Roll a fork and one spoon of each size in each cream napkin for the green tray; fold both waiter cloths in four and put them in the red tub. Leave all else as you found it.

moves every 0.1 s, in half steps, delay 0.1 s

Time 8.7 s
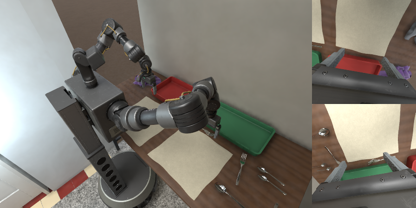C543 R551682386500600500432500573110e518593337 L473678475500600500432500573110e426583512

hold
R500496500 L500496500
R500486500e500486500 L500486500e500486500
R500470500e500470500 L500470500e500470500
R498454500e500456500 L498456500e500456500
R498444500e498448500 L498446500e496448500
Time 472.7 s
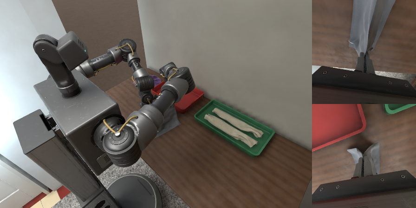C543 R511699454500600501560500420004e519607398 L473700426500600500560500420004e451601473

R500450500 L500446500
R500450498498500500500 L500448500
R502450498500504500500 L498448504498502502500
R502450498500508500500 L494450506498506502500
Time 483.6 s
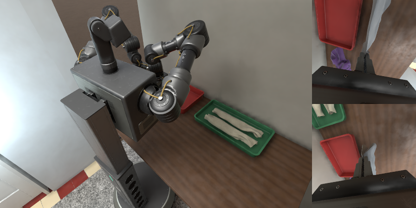C543 R498669457515598514429521433003e541575440 L465670492515598514429521433004e426570525

hold
hold
hold
R504506504e502500500 L504506504
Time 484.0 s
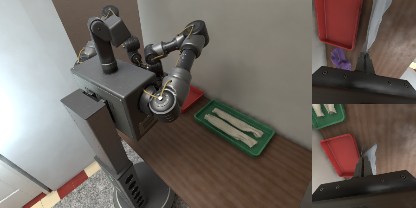C543 R498669457515598514429521433003e541575440 L465670492515598514429521433004e426570525

R509512509498500502500e504502498 L509512509498500502500
R517524517e514512497 L515524517
R522532524496500504500e524524496 L522532524496500504500
R526540528496500504500 L526540528
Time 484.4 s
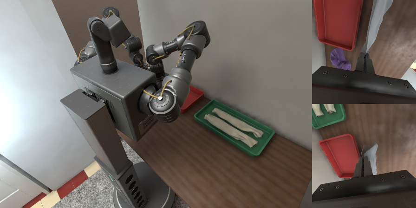C543 R500672459514598513429519432003e542576440 L467673494514598513429519433004e426572526

R528542530496500504500 L530542532496500504500
R530542530496500504500 L530542530496502504500
R530540530496500504500 L530538530496502504500
R530532530496502504500 L530530530496500504500
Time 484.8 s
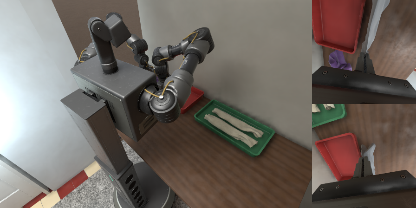C543 R505680465511599510428515432003e547583440 L473681500511599510428515432004e427580528

R530526530498502504500 L530524530
R530518530498500504500 L530518530496500502500
R532516530498500504500 L530516530
R532514530496500504500 L532514530496500504500
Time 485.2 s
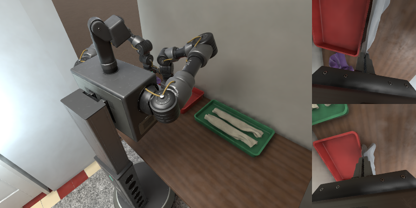C543 R511685471509599508428512432003e551589438 L478685505509599508428512432004e429585529

R532514530 L532514530
R532514530496500502500 L532514530496500504500
R532514530498500502500 L530514528
R528516528498500504500 L530516528498500502500e520508495
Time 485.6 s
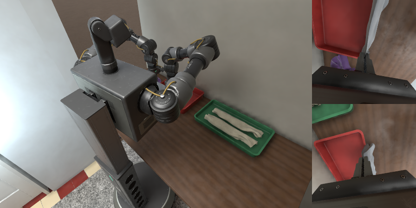C543 R517688476507600505427509432003e554591437 L484688511506600506428508432004e431588529

R528518526498500502500 L528518526498500502500
R526522522498500502500 L526520526
R526522522 L526522522
R524524522 L524524522
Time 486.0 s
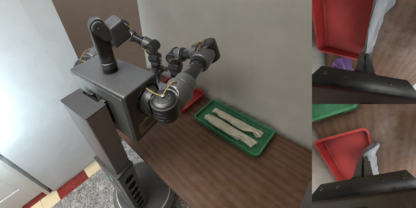C543 R522692481505600504427506432003e555595437 L490691516505600504427506431004e435591528

R524524524500500500500e496512504 L524524522500502502500
R524524522 L524522522
R526522522 L524522522500500500500
R524522522 L524524522
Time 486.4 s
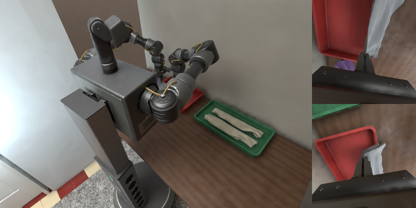C543 R527696485504600504427506432003e554598438 L494696520504600504427506432004e439594526

R524524522502500498500 L524524522502500496500
R524524522504500496500 L524524522504500496500
R524524522506500496500 L524524524506500496500
R524524522506500496500 L524524522504500496500
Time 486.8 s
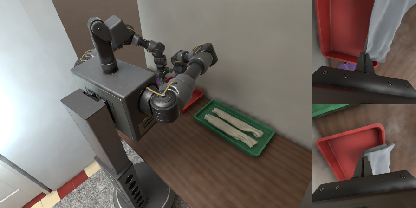C543 R531700489505600504427507432003e553601439 L498700524506600505427507432004e442598526

R524526520504500496500 L524524520504500496500
R526524522504500496500 L524524522504500496500
R524522522504500496500 L524524522506500496500
R522522520506500496500 L522524522506500496500
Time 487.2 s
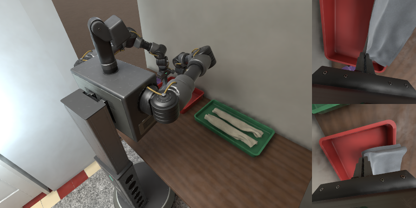C543 R536705494508599508428511432003e552605440 L503705529508599507428511432004e445602524

R522522520506500496500 L522520520506500496500
R522522520506500494500 L522520520504500496500
R520522521506500494500 L521520518504502494500
R519522519 L519522519506502494500
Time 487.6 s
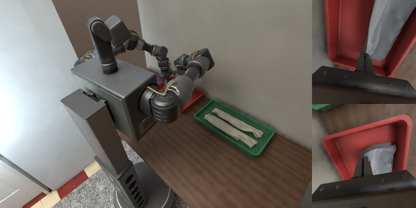C543 R540710498511599511428516432003e551609441 L508710532511599510428515432004e448606523

R521520518506500496500 L519520519506500494500
R521520518506500496500 L521522518506500496500
R519520519506500494500 L522520520506500496500
R521520518504500494500 L521520518506500496500
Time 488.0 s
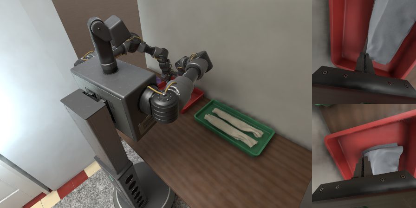C543 R544714501514598514429520433003e549612442 L511714536514598513428520433004e450610522

R519520519504500494500 L517520519506500494500
R519520517506500496500 L517520519
R515520517506500496500 L517520519504500496500
R517520515506500496500 L517520515504500496500
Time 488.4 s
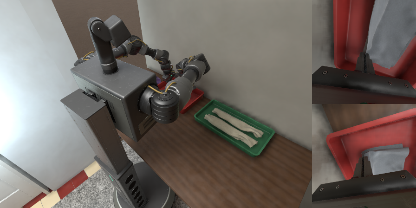C543 R548717505517597516429524433003e547616443 L515718540517597516429523433004e452615520

R517520515504500496500 L517520515506500494500
R517518515504500496500e492528499 L517518515506500494500
R515516515504500496500e492530499 L515518515
R511516511e494528498 L513512511504500498500e505522490
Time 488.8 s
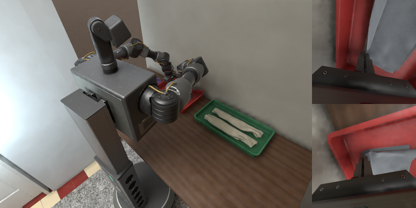C543 R551721508520596519430527434003e545621443 L518721542520596519430528434004e454619518

R509510507502500498500e496520498 L509510507e500522494
R504506504e498510496
R502500502
hold
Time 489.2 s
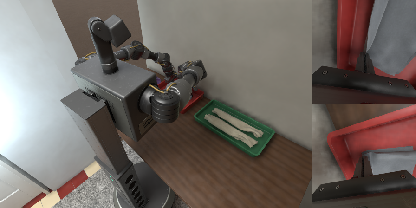C543 R552723509521596520430529434003e544625443 L520723544521596520430529434004e455622517

hold
hold
R502502502502500498500 L502502502502500498500
R504504504504500498500 L504504504504500496500
R506506506504500496500 L506506506504500496500
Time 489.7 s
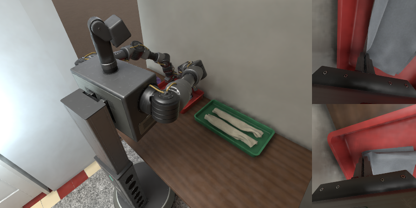C543 R552723509522595520431530434003e544625443 L520723544522596520431530434004e455622517

R509508507506502496500 L509508507504500496500
R509508509506502494500e498518496 L509508509506500496500
R509508507e500520494 L509508509506500494500
R509506507504500496500e498516498 L509506507
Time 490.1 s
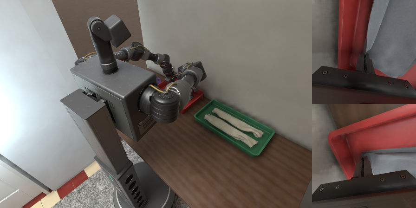C543 R554725511525594523431534436004e543627443 L521725545524594523431533435004e455624516

R506506506504500496500 L506506506504500496500
R502506504 L504504504
R502502502
hold
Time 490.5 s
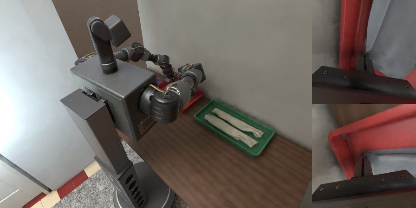C543 R555725512527593525432536437004e543629442 L522725546526593525432536436004e454625516

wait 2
R500500500500500500508 L502502500500500500510
R502500500500500500514 L502502502500500500514
R502500502
R502500502500498500505 L502500502500502500515
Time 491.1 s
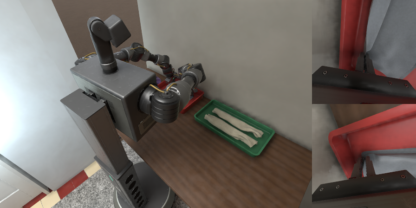C543 R555725512527593525432536437012e543629442 L522725546526593525432536436004e455625516

R500498502 L502498502
R502496502 L502496502
R504492504 L504494504
R506490506 L506490506500500498503
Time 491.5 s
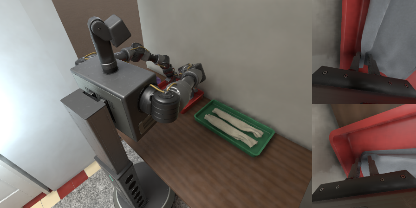C543 R555725512526593525432536436023e543629442 L523725547526593525432536437022e455626516

R507486508 L507484508
R504482506502500500503 L504480506
R502476504500500500500 L502476502
R500470498500500500505 L500472500500500502503
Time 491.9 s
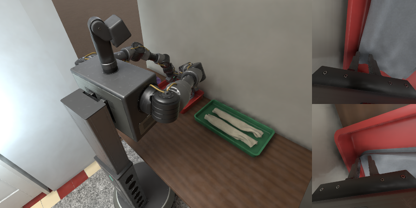C543 R556723513526593525432537436023e543628443 L524723548527593524432537436025e455624516

R496466494496500502500 L496466494498500504500
R487462487496500504500 L487462487496500506500
R478460478493500509500 L478458480492500507500
R470454472491500511504 L468454472491500509504
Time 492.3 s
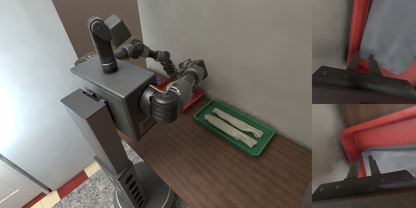C543 R556717513525594524432535436028e546623442 L523717547525594524431535436028e454619518

R465452466489500511500 L464450469489500511500e475458520
R463448467489500511500 L463450465489500511500
R463450465489500511500e518458493 L463452465489500513500
R465450466489500511500e514458495 L465452466491500513500
